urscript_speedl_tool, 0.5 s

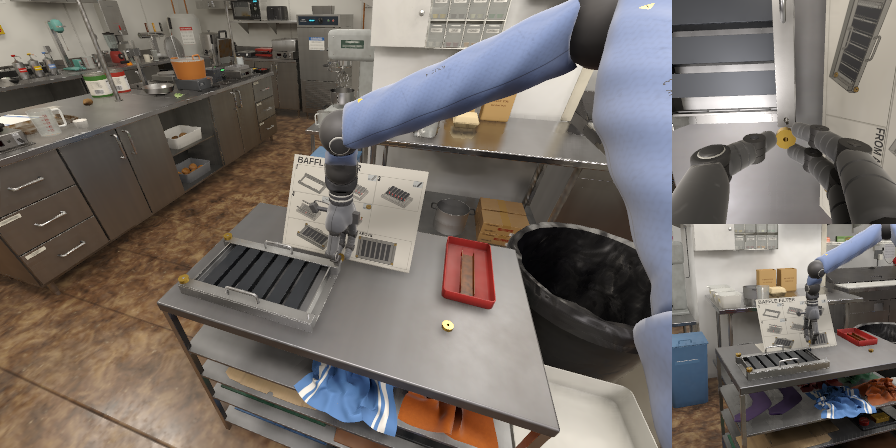R 11 552 620, 0 100 -1, 41 1 91, 15, tips 0 -21 176, 15 19 178, -15 15 178. Head -9 35. Camera 635, 0 58 81, 100 0 0

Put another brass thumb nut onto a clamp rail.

speedl(in_tool([0.029, 0.002, 0.010, -0.01, 0.01, -0.19]), a=5)
rq_move(255)
set_thumb([0.000, 0.000, 0.000])
set_index([0.000, 0.000, 0.000])
set_middle([0.000, 0.000, 0.000])
set_head([0.00, 0.00])
